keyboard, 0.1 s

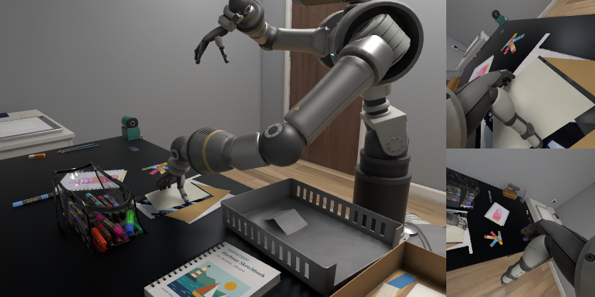R -40 75 1224, 0 100 0, -99 0 12, 81, tips 13 -10 103, 18 89 104, 3 90 105, -11 90 102, -24 88 86. L -157 466 990, 1 100 -2, 56 -2 -83, 81, tips 12 25 94, 18 -107 92, 3 -108 92, -11 -106 92, -24 -100 75. Camera 467, -1 30 95, 100 3 0

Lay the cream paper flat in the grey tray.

L> thumb -1 -1 1 ring 0 1 1
